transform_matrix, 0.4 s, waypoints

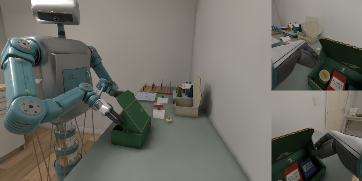R 434 -109 125, 62 38 -69, 58 -81 7, 0, tips 17 39 124, 21 58 127, 4 51 124. L 431 88 125, 63 -35 -69, -55 -83 -8, 0, tips 17 -38 124, 18 -55 127, 4 -50 123. Base. Camera 694 -694 412, -30 93 -23, 95 31 1
right matrix: 0.534 0.578 0.616 0.434 0.445 -0.812 0.377 -0.109 0.719 0.073 -0.691 0.125; gripper: 0.000; thumb: 0.017 0.039 0.124; index: 0.021 0.058 0.127; middle: 0.004 0.051 0.124
left matrix: 0.545 -0.551 0.632 0.431 -0.430 -0.831 -0.354 0.088 0.720 -0.079 -0.689 0.125; gripper: 0.000; thumb: 0.017 -0.038 0.124; index: 0.018 -0.055 0.127; middle: 0.004 -0.050 0.123
base: 0.000 0.000 0.000

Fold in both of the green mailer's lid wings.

right matrix: 0.510 0.651 0.563 0.426 0.500 -0.756 0.422 -0.107 0.700 0.066 -0.711 0.096; thumb: 0.015 0.055 0.118; index: 0.020 0.041 0.120; middle: 0.004 0.048 0.122
left matrix: 0.528 -0.623 0.576 0.423 -0.483 -0.779 -0.400 0.086 0.698 -0.067 -0.713 0.097; thumb: 0.014 -0.055 0.118; index: 0.019 -0.036 0.119; middle: 0.004 -0.051 0.123
